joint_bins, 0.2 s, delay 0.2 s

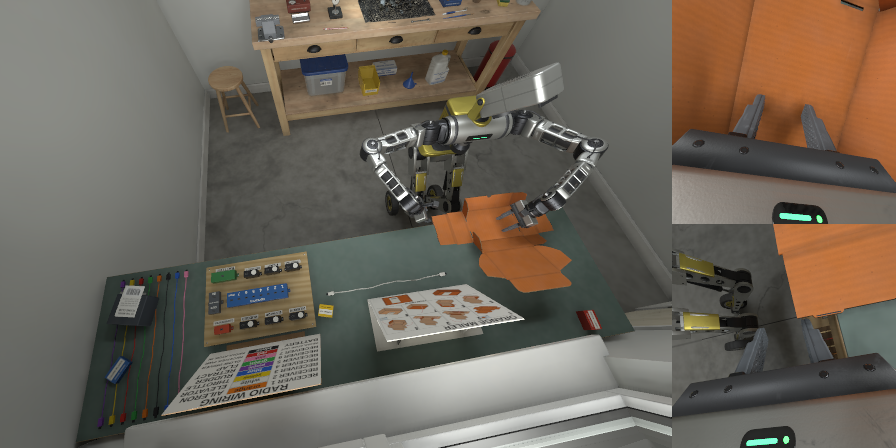R joints 109 79 -115 108 -52 68 -72, 383 -265 841, -1 62 -78, 100 1 0, 45. L joints 109 30 -109 89 -57 61 -40, 488 48 878, 1 -43 -90, -100 -3 0, 49. Torso joints 270. Base. Camera 840 -761 1941, -39 5 -92, 14 99 0

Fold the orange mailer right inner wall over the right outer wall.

143 123 127 129 134 134 139 105 128 128 128 128 128 128 128 114 128 128 128 128
